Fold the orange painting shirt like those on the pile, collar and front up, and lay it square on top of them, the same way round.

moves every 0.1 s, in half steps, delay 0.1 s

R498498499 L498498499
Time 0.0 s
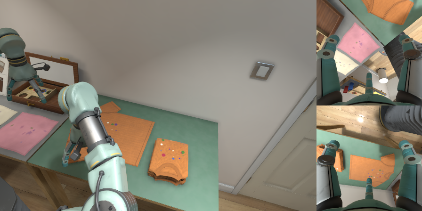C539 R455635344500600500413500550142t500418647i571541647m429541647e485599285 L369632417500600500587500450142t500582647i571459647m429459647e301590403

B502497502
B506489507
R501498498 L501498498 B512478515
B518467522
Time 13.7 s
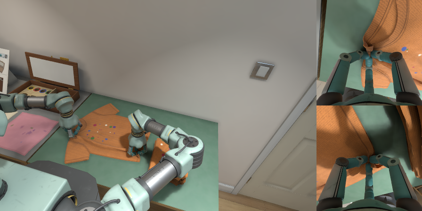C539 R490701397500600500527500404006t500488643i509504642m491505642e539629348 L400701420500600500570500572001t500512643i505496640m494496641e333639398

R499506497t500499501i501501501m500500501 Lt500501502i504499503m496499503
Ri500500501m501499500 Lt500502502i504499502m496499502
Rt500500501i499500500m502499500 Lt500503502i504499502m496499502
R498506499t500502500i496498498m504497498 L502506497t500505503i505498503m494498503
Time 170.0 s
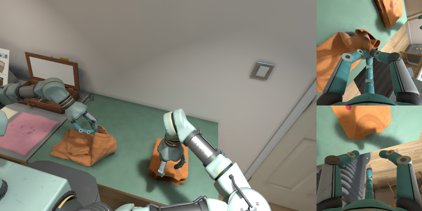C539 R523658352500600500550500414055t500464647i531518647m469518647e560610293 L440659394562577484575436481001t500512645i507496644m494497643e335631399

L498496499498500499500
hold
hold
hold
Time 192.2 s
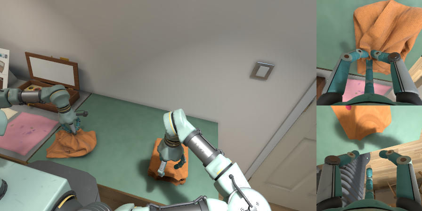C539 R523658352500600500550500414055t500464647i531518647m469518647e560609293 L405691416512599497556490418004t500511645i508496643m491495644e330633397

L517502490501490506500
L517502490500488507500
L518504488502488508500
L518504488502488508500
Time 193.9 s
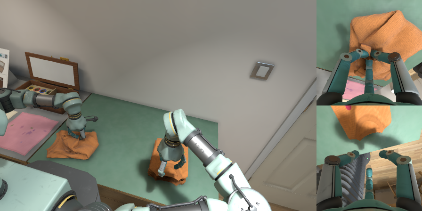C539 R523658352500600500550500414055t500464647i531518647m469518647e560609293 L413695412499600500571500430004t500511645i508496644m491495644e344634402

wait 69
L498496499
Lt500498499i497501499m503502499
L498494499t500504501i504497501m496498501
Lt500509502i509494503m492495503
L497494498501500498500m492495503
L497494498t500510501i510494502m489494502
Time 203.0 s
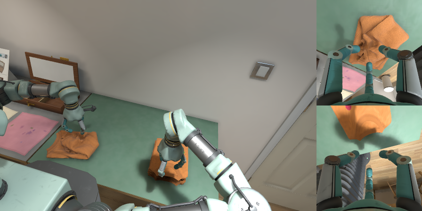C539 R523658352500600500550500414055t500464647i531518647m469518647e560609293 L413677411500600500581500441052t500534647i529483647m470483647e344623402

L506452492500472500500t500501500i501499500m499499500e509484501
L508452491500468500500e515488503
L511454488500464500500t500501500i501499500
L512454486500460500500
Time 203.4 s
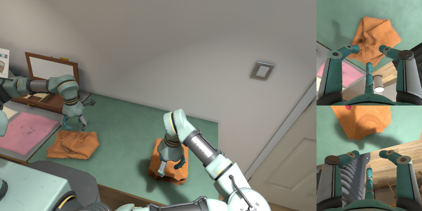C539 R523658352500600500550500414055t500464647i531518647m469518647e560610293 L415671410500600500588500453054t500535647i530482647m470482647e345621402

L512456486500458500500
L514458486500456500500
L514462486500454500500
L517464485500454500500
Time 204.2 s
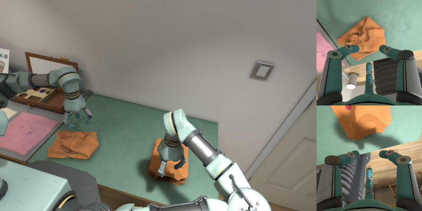C539 R523658352500600500550500414055t500464647i531518647m469518647e560610293 L420659406500600500600500503055t500536647i531482647m469482647e352616403

L513478487501462498500
L512482489500466500500
L508484491500472500500
L504490493500480500500
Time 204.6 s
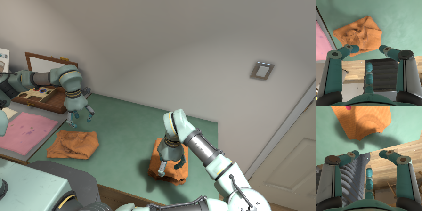C539 R523658352500600500550500414055t500464647i531518647m469518647e560610293 L422656404500600500597500523055t500536647i531482647m469482647e354615403

hold
hold
hold
hold
R491498506500502500500 L499500494501492498500
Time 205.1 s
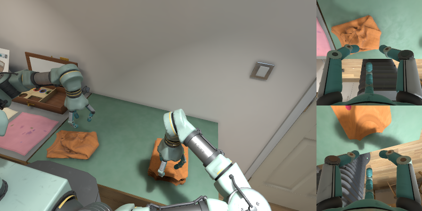C539 R523658352500600500550500414055t500464647i531518647m469518647e560610293 L423655404500600500596500527055t500536647i531482647m469482647e355615403

R483498515499504502500 L500502493501484498500
R474498524497508501500 L501504491501476498500
R471498529497508501500 L501506491503470499500
R465498534497510501500 L503508488503468499500
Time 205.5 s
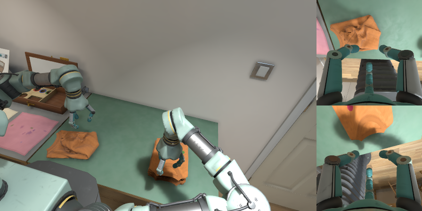C539 R521658354500600499548499412055t500464647i531518647m469518647e559608298 L423656403501600501593499536055t500536647i531482647m469482647e355616403

R463496538499510502500 L503510485503466499500e512524503
R458498541499510502500e483480561 L503510485504464498500e512528503
R456498545499512502500 L503512485504462498500
R452500547498512503500 L504512483504460498500
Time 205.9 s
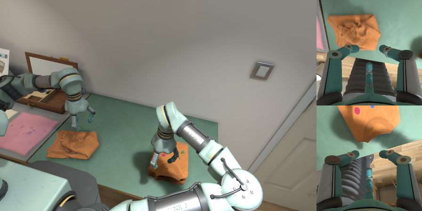C539 R515658361499600498543499410055t500464647i531518647m469518647e557605307 L424658401501600503585498553055t500536647i531482647m469482647e357620404

R448502549498512503500t500501500i500499500 L504514483504458498500e509508501
R446502553498512503500 L505516482504458501500
R443502553496512502500 L505516482504456501500
R441502556496514502500 L505518482506456499500
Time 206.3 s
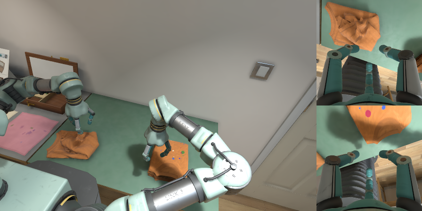C539 R507659369497600496537498407055t500465647i531517647m469518647e553603319 L425661399500600505571496571055t500536647i531482647m469482647e359622404

R438504557496514502500i499500500m501499500 L505518482504454498500t500499500i498501500m502501500e509512501
R435504558498514503500 L505520482504454498500i499501500m501501500e512510501
R433506556498514503500 L505520482504452498500e512506501
R431506557498514503500 L506520480506452499500e513506502
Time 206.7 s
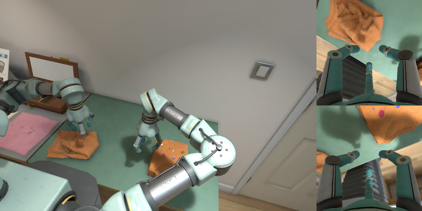C539 R498660378495600494530496405054t500465647i530517647m470517647e547603331 L426664396499600508551494586053t500535647i530483647m470483647e360624404

R429508556498514503500t500501500 L505520482506450499500
R428508558498514503500 L505522482504450498500
R426510556496514502500 L504524483504450498500e514510500
R424510555498514503500 L504524483504450498500e514506500
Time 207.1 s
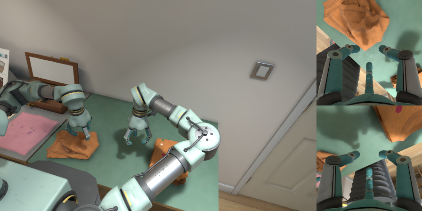C539 R487661388493600493523495403053t500466647i530517647m470517647e539604343 L427668394498599510526491596052t500535647i530483647m470483647e363625405

R423510554498514503500i499499500m501500500 L504524483506450499500t500499500e514498500
R424512553499514502500 L504524483506450499500
R423512550497514501500 L504524486506450499500
R423512547496514502500 L504524486504450498500e516512501
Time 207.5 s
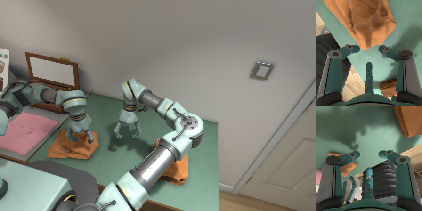C539 R475663397491599492515493401052t500466647i529517647m471517647e529605354 L428672391495599512499488599052t500534647i530483647m470483647e366626405

R421514546498514503500t500501500i499500500 L503524488504450498500t500499500i498501500m502501500e514512500
R419516545498514503500 L503524488504452498500i499501500m501500500e514506500
R418518544498514503500 L503526488506452499500e514508500
R418520544498512503500 L503524488506452499500
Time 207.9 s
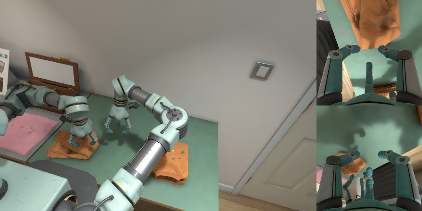C539 R462666404489599490508491401051t500467647i529517647m471517647e518608362 L429676390493599512472486595050t500533647i529484647m471483647e368627405

R418522544499512502500m501499500 L502524489506452499500
R420526540499512502500 L502524489504454498500e510518499
R421528539499512502500 L502524489503456499500e513514499
R428530536498512503500 L503524492503456499500e510506499
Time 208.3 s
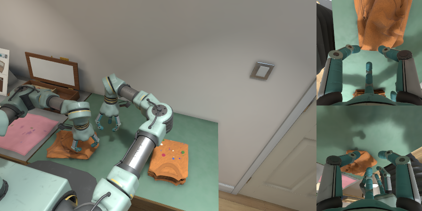C539 R451669411488599490502490401050t500467647i528517647m472516647e509610368 L429680389490599513451484586050t500533647i529484647m472483647e370629405

R433534532498510503500 L503522492504458498500i499500500m500501500
R441534528499510502500 L503522492506458499500
R448536523499510502500t500501500 L503522492506460499500
R456536519499508502500 L501520491503462499500e508518498
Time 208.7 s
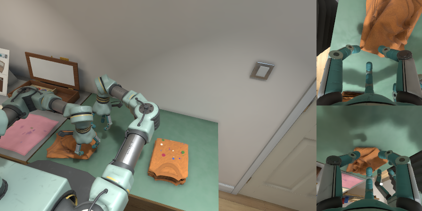C539 R439676417486598489495488401050t500467647i528517647m472516647e496616374 L430684387488599512430483569049t500533647i528484647m471484647e372632404

R463536516499506502500 L502518494503464499500e508510498
R471538512 L502516494503466499500e506506499
R474542509 L501516496503466499500t500499500i499501500m502501500e506504499
R479544505 L501516496503470499500i500501500m501500500e500512500
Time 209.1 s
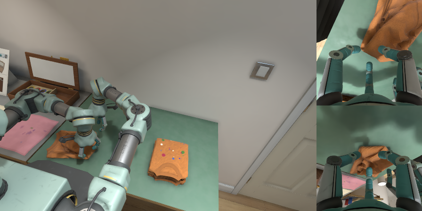C539 R433681420485598488492487401049t500468647i528517647m472516647e491619376 L430687387486598511419482555049t500533647i528484647m471484647e373633404

R482544505 L501514496503474499500
R486538503 L501512496503482499500
R490532501 L501508496i500499500
R493522500
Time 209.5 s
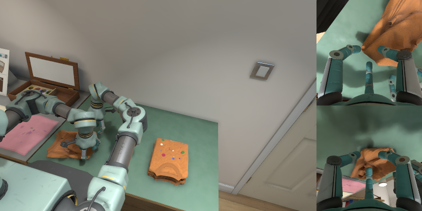C539 R430689421485598488492487401049t500468647i528517647m472516647e487625377 L430690386485598510411482541047t500532647i528485647m473484647e374635404

L499502497
hold
hold
hold
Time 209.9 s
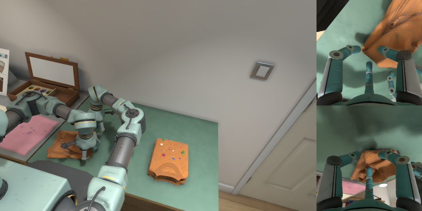C539 R429691421485598489492487401049t500468647i528517647m472516647e487626377 L430691386485598511410482540047t500532647i528484647m473484647e374635404

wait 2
R502496497 L501498498
R503496495 L504496498
hold
R502498497
hold
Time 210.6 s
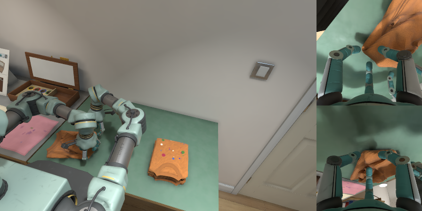C539 R430691421485598489492487401049t500468647i528517647m472516647e487626377 L430691386485598511410482540047t500532647i528484647m473484647e374635404

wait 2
R499502497 L499502497
R499510497 L499510497
R501518496 L498518499
R501524496 L498524499
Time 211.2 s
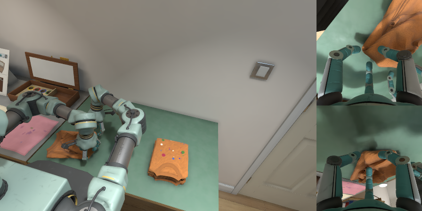C539 R430692421485598489492487401049t500468647i528517647m472516647e487627377 L430692386485598511410482541047t500532647i528484647m473484647e374636404

R501526496 L500524500
R501526496 L501524498
R499522497 L501522498
R498518496 L499516497
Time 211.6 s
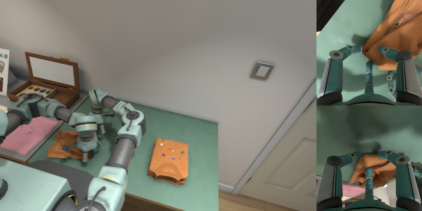C539 R430697421485598488492487401049t500468647i528517647m472516647e487630377 L430696386484598511410482540047t500532647i528484647m473484647e374639404

R498512496 L498512499
R498510496 L498508499
R498508496 L498506499
R498508496m500500499 L498506499
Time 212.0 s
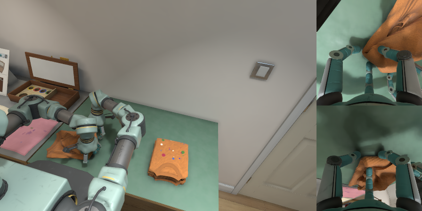C539 R429699421485598489492487401049t500468647i528517647m472516647e487631377 L430698386485598511410482541047t500532647i528484647m473484647e374641403

R501508496 L498506499
L498508499
L498506499
R501506496 L497506501
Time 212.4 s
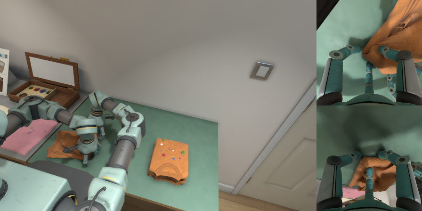C539 R429700421485598489492488401048t500468646i528517647m473516646e487632377 L430699386485598511410482541047t500532647i527484646m473484647e373641403

R501504496
Rm500500501 Li501500501
Rt500501500i497498499m501499500 Lt500498499i498502500m504502499
Rt500507499i490494497m508495498 L500502500t500492497i491506497m511506496
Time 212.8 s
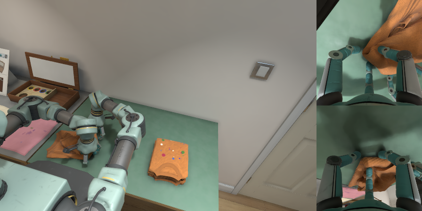C539 R429700421484598490492488401048t500468646i528516647m473516646e487632377 L430700386485598510410482541046t500531646i527484646m473484647e373642403

Rt500513496i483490493m516491494 Lt500487496i484509494m517510493
R499504494t500516494i480489491m519489491 L498502499t500486496i484509494m516509493
R501502496t500495502i506503503m495503503 L499500497t500491498i491505497m509505497
R501500496t500489504i513508506m488506505 L499502497t500497500i499501501m501501501
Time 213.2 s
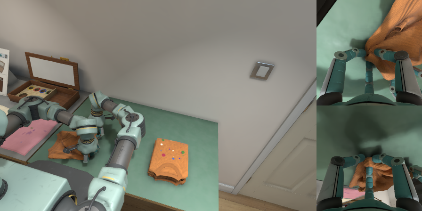C539 R429700421485598489492487401017t500481642i512507641m486509641e487632377 L430700387484598510410482540016t500520643i513492641m488493641e373642403

R499502497t500487505i517510506m485508506 Lt500500501i504498503m497499503
Rt500489504i507504502m488506504 Lt500501501i505497503m496498503
Rt500490503i502501500 Lt500501502i505497503m496498503
R501506498t500490503 L500504500t500502502i504498502m496498502
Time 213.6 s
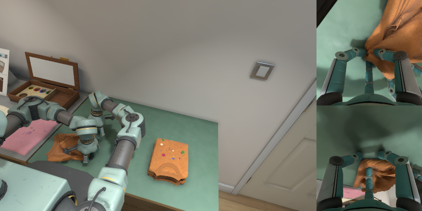C539 R429700420485598489492488401044t500474646i526516647m471516648e487632377 L430700387484598511410481540021t500520644i516490644m485491644e373642403

Rt500489503 Li503498502
Rt500489503m499501500 Lm498499501
Rt500498501i498499499m504498498 Lm498499501
Rt500505499i492495497m511494496 Lt500504501i504498501m496498501
R501504498t500510496i486492494m518490493 Lt500506502i505497502m495497501
Rt500514495i482490492m520489491 Lt500506502i506497502m494497501
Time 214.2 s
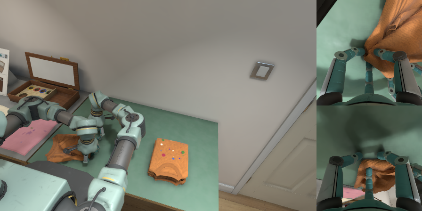C539 R429700421485598489492488401036t500475645i522513645m476514646e487632377 L430700387484598511410481540026t500521645i518490645m482489645e373642403

R501502496t500510497i488493495m514492494 Lt500506502i506496502m494497501
R499502497t500490504i510506506m491505505 L498502496t500506502i507495503m494497502
Rt500492504i508505506m493504505 Lt500501501i501499501m501501500
R499504497t500498502i502501503m499501503 Lt500495499i495502499m507504498
